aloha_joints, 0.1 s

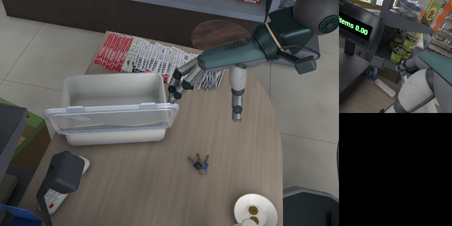R joints -21 -4 99 36 27, 546 215 386, 15 35 -92, 99 -2 15, 96, tips 15 -12 123, 21 106 124, 4 106 125. Torso joints 485. Camera 556 653 871, 8 -64 -76, -98 -19 6
[-0.362, -0.076, 1.731, 0.621, 0.480, 1.00, 0.015, -0.012, 0.123, 0.021, 0.106, 0.124, 0.004, 0.106, 0.125, 0.485]

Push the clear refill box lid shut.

[-0.302, -0.098, 1.826, 0.496, 0.580, 1.00, 0.015, -0.012, 0.123, 0.021, 0.106, 0.124, 0.004, 0.106, 0.125, 0.485]
